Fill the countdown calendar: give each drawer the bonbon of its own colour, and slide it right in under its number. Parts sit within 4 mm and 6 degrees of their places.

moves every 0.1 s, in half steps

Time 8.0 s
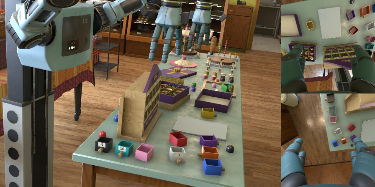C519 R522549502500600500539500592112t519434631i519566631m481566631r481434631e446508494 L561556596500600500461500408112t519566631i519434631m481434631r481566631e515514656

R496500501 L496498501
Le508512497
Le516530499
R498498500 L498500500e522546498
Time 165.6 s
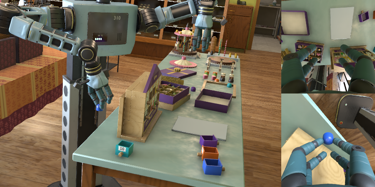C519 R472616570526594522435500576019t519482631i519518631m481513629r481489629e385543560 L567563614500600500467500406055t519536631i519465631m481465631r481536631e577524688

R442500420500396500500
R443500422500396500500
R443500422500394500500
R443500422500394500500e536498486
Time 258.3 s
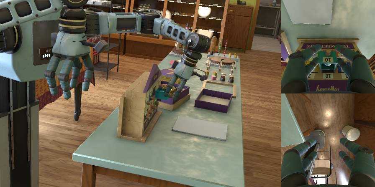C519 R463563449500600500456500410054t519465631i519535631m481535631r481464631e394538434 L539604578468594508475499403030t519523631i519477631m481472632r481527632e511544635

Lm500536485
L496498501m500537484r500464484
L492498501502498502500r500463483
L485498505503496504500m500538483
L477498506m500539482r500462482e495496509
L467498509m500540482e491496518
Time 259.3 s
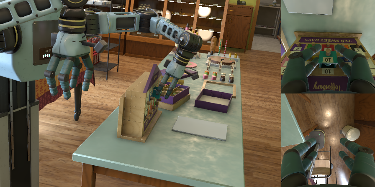C519 R463563449500600500456500410054t519465631i519535631m481535631r481464631e394538434 L530604580466594508476500403030t519523631i519477631m481472632r481527632e508544640

L481500505t500525500i500475500m500518494r500484494
Lt500525500i500475500m500513496r500489496
L494500501m500509498r500492498
Lm500505499r500496499
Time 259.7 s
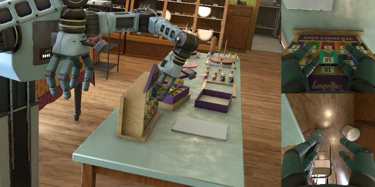C519 R463563449500600500456500410054t519465631i519535631m481535631r481464631e394538434 L528604581466594508477500403078t519548631i519454631m481472631r481529631e508544642

L498500500500500498500m500501499r500499500
L498500502499500496500m500497500r500503500
Lm500493500r500506501
L500498500497500496500m500490500r500510500
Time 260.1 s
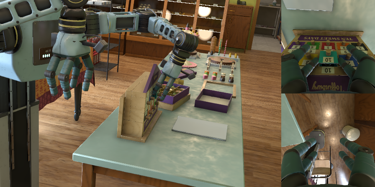C519 R463564449500600500456500410054t519465631i519535631m481535631r481464631e394538434 L528604581467594508477500403083t519550631i519451631m481469631r481532631e507544642

Lm500485500r500514500
L506496499t500495500i500505500m500495500r500504500
L516496497m500498500r500501500
L524496496500502500500t500488500i500512500m500505500r500496500
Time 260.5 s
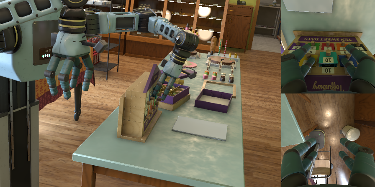C519 R463563449500600500456500410054t519465631i519535631m481535631r481464631e394538434 L530604581468595507476500403077t519546631i519453631m481459631r481541631e508544642

L530496497500506500500t500489500i500511500r500496500
L530496511500512500500t500495500i500505500m500505500r500496500
L526498532500520500500t500496500i500505500m500503500r500496500
L513500542500520500500t500496499i500506499m500507499r500493499
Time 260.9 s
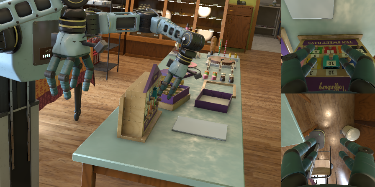C519 R463564449500600500456500410054t519465631i519535631m481535631r481464631e394538434 L535603582468594509470499405059t519537631i519462631m481464631r481537631e509544640

L493502534t500498500i500503500m500501500r500499500
L477502522502506498500i500501500
L470500513r500502500
L471500507
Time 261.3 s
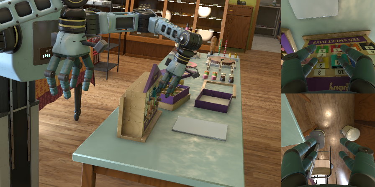C519 R463563449500600500456500410054t519465631i519535631m481535631r481464631e394538434 L533604587470595512465500406054t519535631i519465631m481466631r481535631e506544644

L477498506
L484498503
L490498504
L503498495500498502500
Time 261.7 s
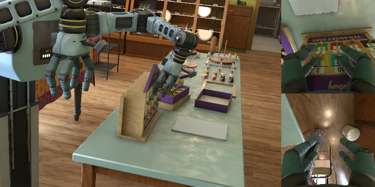C519 R463564449500600500456500410054t519465631i519535631m481535631r481464631e394538434 L530604588470595512465500406054t519535631i519465631m481465631r481534631e505545645

L521496482500494502500
L528494475500494500500
L521496482
hold
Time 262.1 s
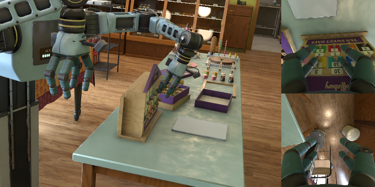C519 R463563449500600500456500410054t519465631i519535631m481535631r481464631e394538434 L534603584469594511467500405054t519535631i519465631m481465631r481535631e508544641

hold
hold
L498500500
L506496497500498500500t500507500i500492500m500492500r500508500
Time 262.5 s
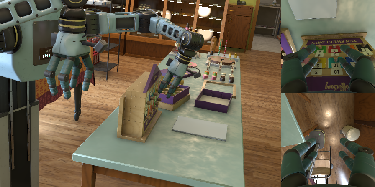C519 R463563449500600500456500410054t519465631i519535631m481535631r481464631e394538434 L534603584469594511468500405054t519535631i519465631m481465631r481535631e508544641

L517492495
L521470493501498504500e512482476
L516438489501498506500t500503500r500503500e512478476
L506402487502494510500e512466472
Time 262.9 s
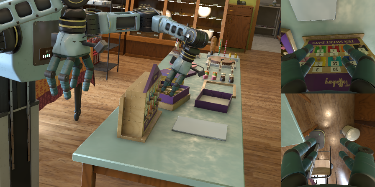C519 R463564449500600500456500410054t519465631i519535631m481535631r481464631e394538434 L538598583467594511469500405068t519542631i519458631m481458631r481542631e510542638

L496374487505492515500e513466468
L490366489505492517500e512460464
L488376490505492517500e504440465
L489402492504494513500e497428468
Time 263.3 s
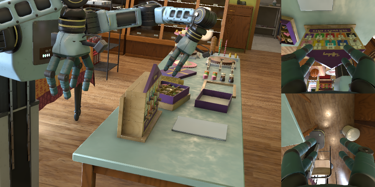C519 R463564449500600500456500410054t519465631i519535631m481535631r481464631e394538434 L537577581458590511473499404070t519543631i519457631m481458631r481543631e511535633

L491430495e494436475
L494458499e495458483
L496480501e496478490
hold
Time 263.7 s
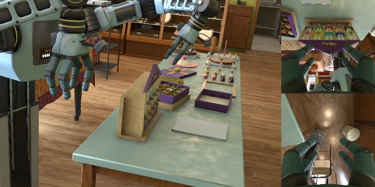C519 R463564449500600500456500410054t519465631i519535631m481535631r481464631e394538434 L536567580455589511475500403070t519543631i519457631m481458631r481543631e510526631

hold
hold
L496498501
L496498501
hold
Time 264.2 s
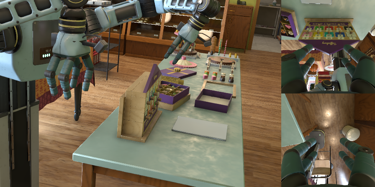C519 R463564449500600500456500410054t519465631i519535631m481535631r481464631e394538434 L536567580455588511475500403070t519543631i519457631m481458631r481543631e510526631

hold
hold
hold
hold
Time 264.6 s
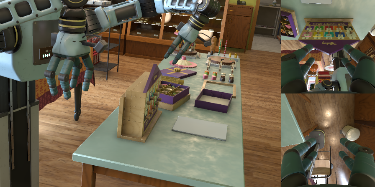C519 R463564449500600500456500410054t519465631i519535631m481535631r481464631e394538434 L536567580455589511475500403070t519543631i519457631m481458631r481543631e510526631

hold
hold
hold
hold
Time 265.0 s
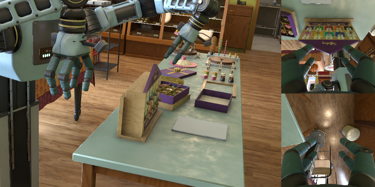C519 R463564449500600500456500410054t519465631i519535631m481535631r481464631e394538434 L536567580455589511475500403070t519543631i519457631m481458631r481543631e510526631

done
